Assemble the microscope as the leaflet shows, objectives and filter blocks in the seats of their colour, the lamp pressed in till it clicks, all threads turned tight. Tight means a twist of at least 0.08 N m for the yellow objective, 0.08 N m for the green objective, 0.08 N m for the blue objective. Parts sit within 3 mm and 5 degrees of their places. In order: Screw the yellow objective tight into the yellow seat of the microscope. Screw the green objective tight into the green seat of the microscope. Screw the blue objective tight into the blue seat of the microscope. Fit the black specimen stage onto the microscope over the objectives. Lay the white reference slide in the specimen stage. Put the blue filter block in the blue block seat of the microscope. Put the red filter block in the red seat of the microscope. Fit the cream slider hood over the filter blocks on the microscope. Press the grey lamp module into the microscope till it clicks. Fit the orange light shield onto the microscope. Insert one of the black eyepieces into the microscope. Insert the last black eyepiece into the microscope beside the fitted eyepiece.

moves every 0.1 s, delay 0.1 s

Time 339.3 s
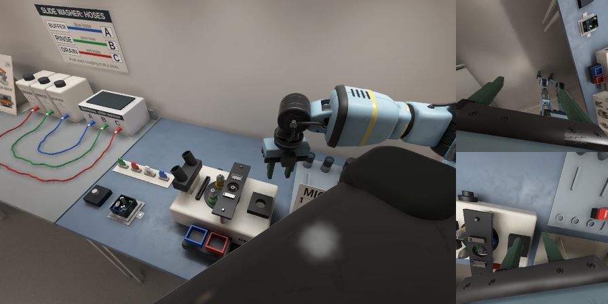C544 R540624352500600501599500511041e608561324 L387567254500600501585500553110e365540185 E468544

R561506506500478500500
R561508503500477500500
R561510500500477500500
R560512497500477500500
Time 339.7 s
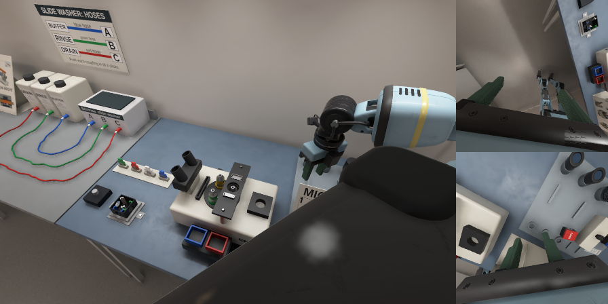C544 R570627354500600500588500547041e625547306 L387567254500600501585500553110e365540185 E468544

R559514493500478500500e516480470
R558515489500478500500
R557517486500478500500
R556520482500478499500
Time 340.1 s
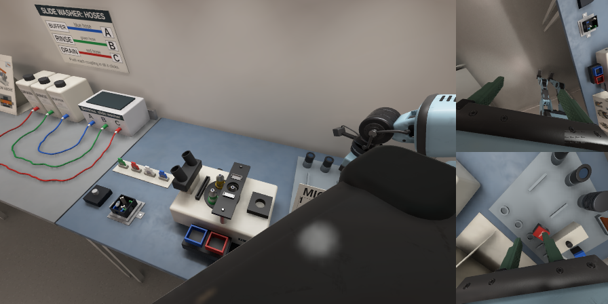C544 R595634350500600500568500573041e630539295 L387568255500600501585500553110e365540186 E468544

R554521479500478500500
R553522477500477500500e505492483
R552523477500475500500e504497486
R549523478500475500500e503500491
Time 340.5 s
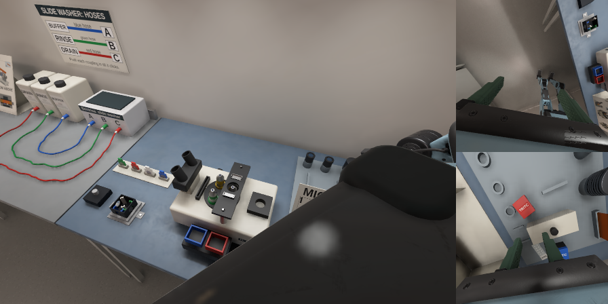C544 R615643342500600500544500590041e632535289 L387568255500600501585500553110e365540186 E468544

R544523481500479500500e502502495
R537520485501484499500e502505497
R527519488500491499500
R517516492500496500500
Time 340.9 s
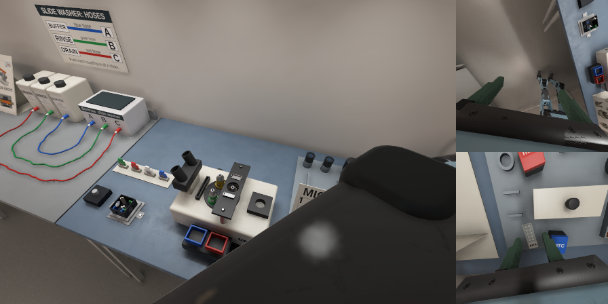C544 R633652334500600500517500598041e633536286 L387568255500600501585500553110e365540185 E468544

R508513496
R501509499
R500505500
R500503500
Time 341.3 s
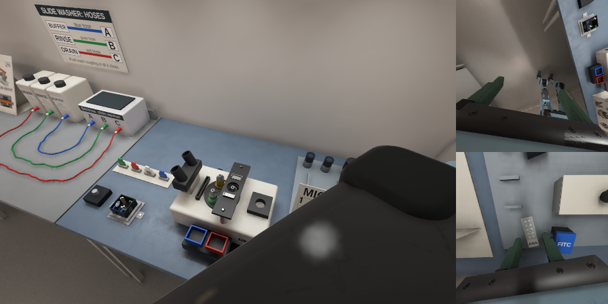C544 R636657332500600500516500599041e633539288 L387567254500600501585500553110e365540185 E468544

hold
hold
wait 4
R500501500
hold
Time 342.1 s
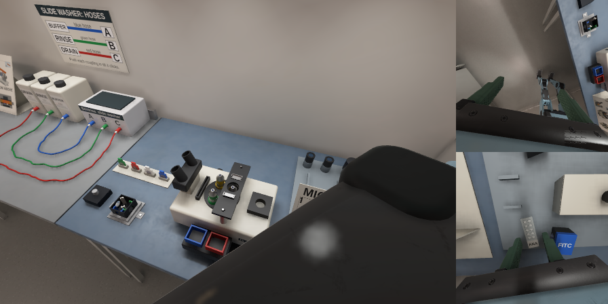C544 R636658332500600500516500599041e633540288 L387567255500600501585500553110e365540186 E468544

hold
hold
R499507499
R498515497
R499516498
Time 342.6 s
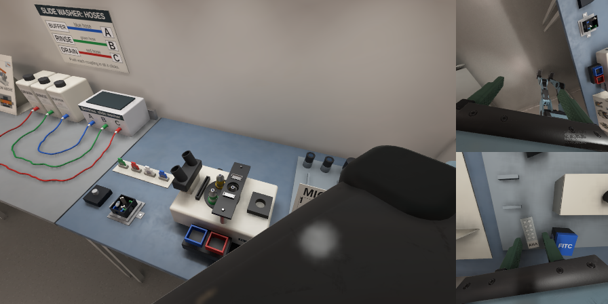C544 R636660332500600500516500599041e632541290 L387568255500600501585500553110e365540186 E468544

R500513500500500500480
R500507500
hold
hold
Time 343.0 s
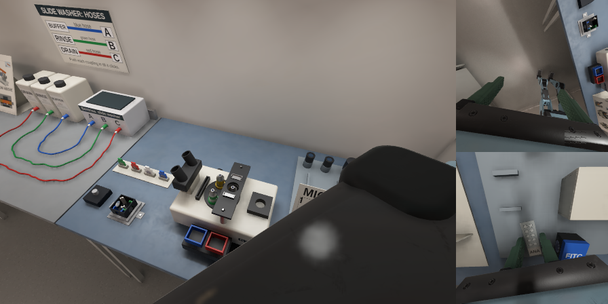C544 R636664332500600500515500599025e632543293 L387567255500600501585500553110e365540185 E468544

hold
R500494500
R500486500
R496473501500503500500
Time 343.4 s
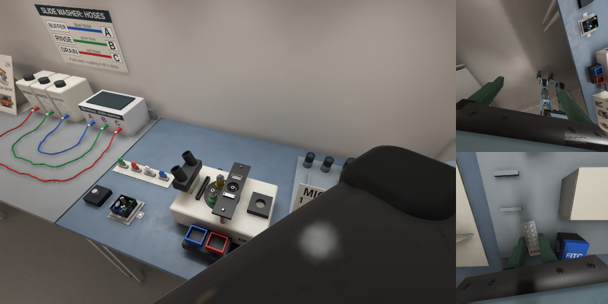C544 R636664331500600500516500599025e632543292 L387568254500600501585500553110e365540185 E468544

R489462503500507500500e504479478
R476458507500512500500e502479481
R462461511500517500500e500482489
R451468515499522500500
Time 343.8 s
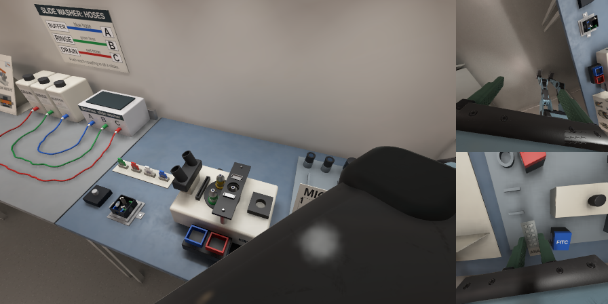C544 R629646333501600500529499596025e633532283 L387567254500600501585500553110e366540185 E468544

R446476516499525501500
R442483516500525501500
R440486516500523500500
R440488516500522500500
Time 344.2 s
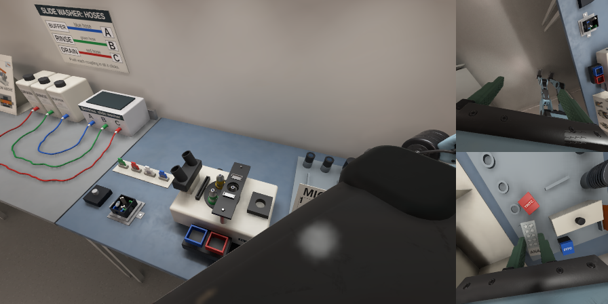C544 R605637340501600500560500580025e631533289 L387568255500600501585500553110e365540186 E468544

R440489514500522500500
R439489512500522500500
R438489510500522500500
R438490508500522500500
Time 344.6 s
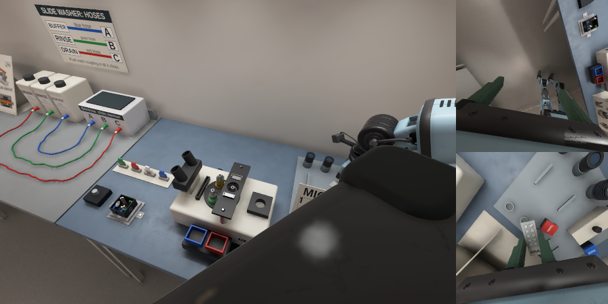C544 R579632346501600500582499557025e627543301 L387568255500600501585500553110e365540186 E468544

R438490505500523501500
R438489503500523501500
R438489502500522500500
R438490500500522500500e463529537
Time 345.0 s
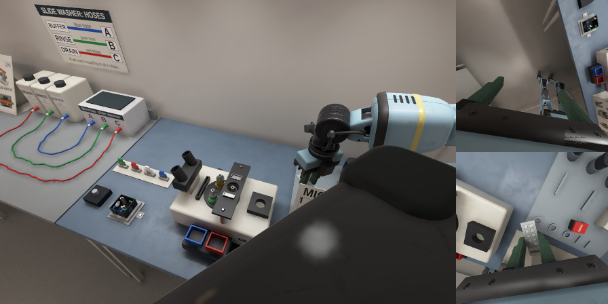C544 R555627348500600500595500530025e620553312 L387567255500600501585500553110e365540186 E468544

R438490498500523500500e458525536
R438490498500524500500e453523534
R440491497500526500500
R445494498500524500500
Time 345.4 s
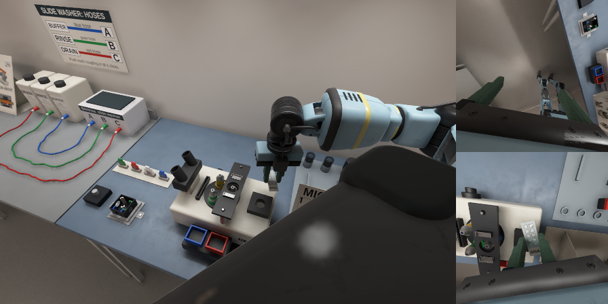C544 R525623348500600500600500492025e597567331 L387567255500600501585500553110e365540186 E468544

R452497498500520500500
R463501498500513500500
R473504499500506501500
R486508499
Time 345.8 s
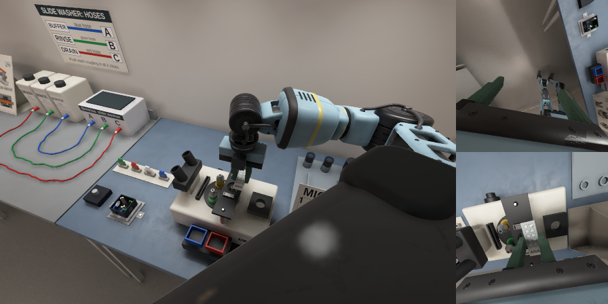C544 R506622347500600500594500467025e581573337 L387568255500600501585500553110e366540186 E468544

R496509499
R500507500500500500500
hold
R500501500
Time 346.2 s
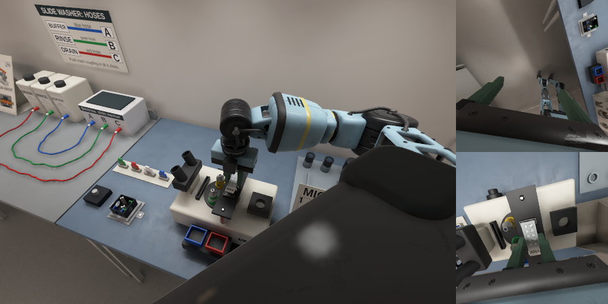C544 R503625347500600500594500466025e580574337 L387568255500600501585500553110e365540186 E468544

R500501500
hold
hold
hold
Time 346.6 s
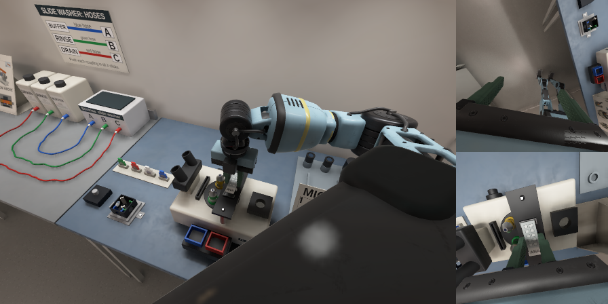C544 R503625347500600500594500466025e580574337 L387568255500600501585500553110e365540186 E468544

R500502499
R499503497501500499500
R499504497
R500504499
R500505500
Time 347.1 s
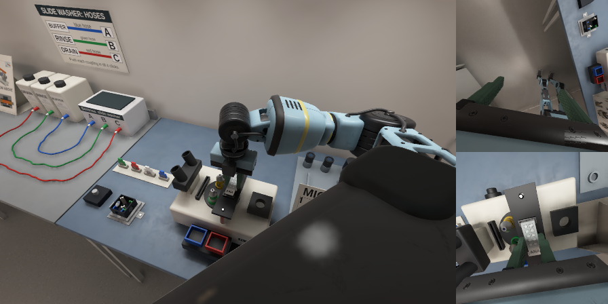C544 R503626346501600501594500467025e579575337 L387568255500600501585500553110e365540186 E468544

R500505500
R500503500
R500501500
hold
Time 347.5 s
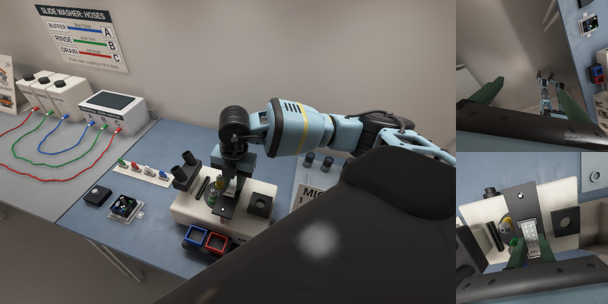C544 R503628346501600501594500466025e579575337 L387568255500600501585500553110e365540186 E468544

hold
R500501500500500500510
R500501500500500500509
hold
hold
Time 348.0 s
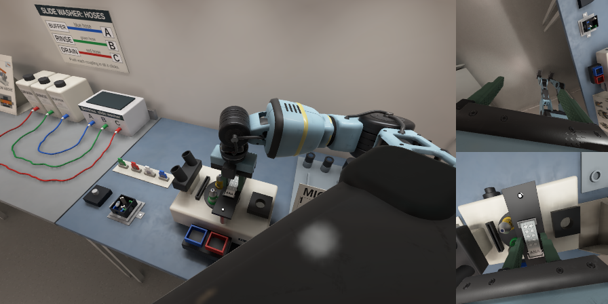C544 R503628346501600501594500466034e579575337 L387568255500600501585500553110e365540186 E468544

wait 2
Re501495502
Re501489504
Re501485505
Re500483504
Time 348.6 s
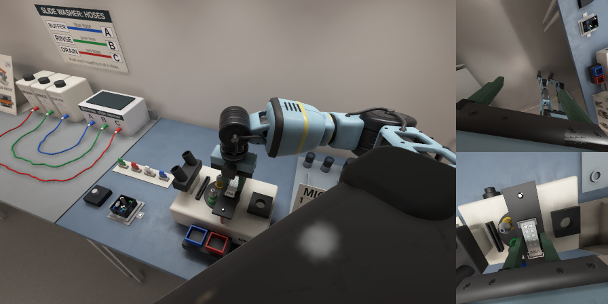C544 R503628346501600501594500466034e579571338 L387567254500600501585500553110e365540185 E468544

Re500483504
Re500485504
R501501500
hold
